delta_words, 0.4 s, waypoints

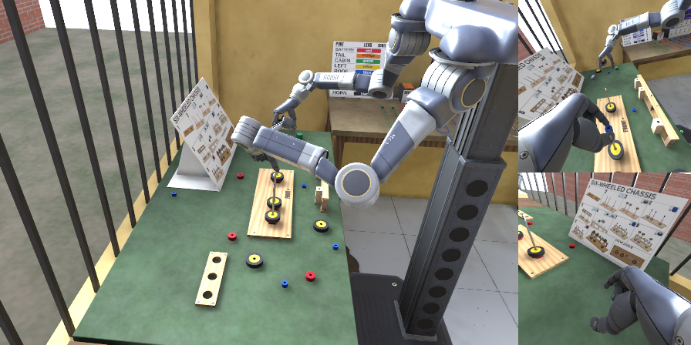R 114 706 1441, 4 90 -43, -98 -5 -20, 39, tips 15 9 124, 15 84 126, 6 43 74, -10 40 66, -21 39 59. L 57 606 1003, 41 91 12, 16 6 -99, 5, tips 16 -31 125, 16 -58 126, 7 -44 67, -10 -41 60, -22 -40 54. Base. Camera 776, 1 53 85, 100 -1 0

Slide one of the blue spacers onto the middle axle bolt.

R right 7 down 31 away 55 cw 2 close 1t500500500i500500500m500500499r500501499l500500499 L right 0 tipaway 0 close 5t501493498i501506498m500500500r500500500l501501500 B500500500
